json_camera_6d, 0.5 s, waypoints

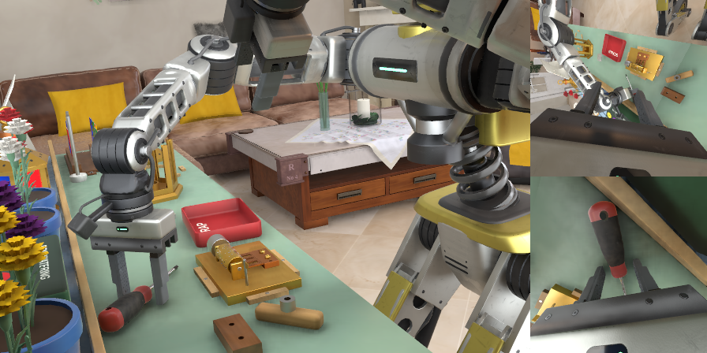R -174 166 853, 8 96 27, -95 -1 32, 50. L -14 -116 702, -20 53 83, 32 83 -45, 59. Base. Camera 388, -9 -96 -27
{"right": {"position": [-0.174, 0.166, 0.853], "rotation": [-0.312, 0.281, -0.908, -0.946, -0.007, 0.324], "gripper": 0.050}, "left": {"position": [-0.014, -0.116, 0.702], "rotation": [0.928, -0.173, 0.329, 0.316, 0.833, -0.455], "gripper": 0.059}, "base": [0.000, 0.000, 0.000]}

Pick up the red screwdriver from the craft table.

{"right": {"position": [-0.173, 0.160, 0.852], "rotation": [-0.312, 0.281, -0.908, -0.946, -0.007, 0.323], "gripper": 0.000}, "left": {"position": [-0.014, -0.116, 0.702], "rotation": [0.929, -0.172, 0.329, 0.316, 0.833, -0.455], "gripper": 0.059}, "base": [0.000, 0.000, 0.000]}
